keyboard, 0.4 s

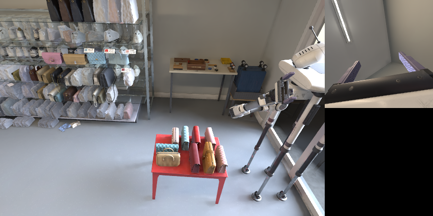R 609 415 743, -15 -74 -65, -9 67 -74, 110. Base. Camera 1969, 0 59 81, 100 -1 0

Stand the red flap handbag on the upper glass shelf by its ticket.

> a58 f24 w14 i2 l16
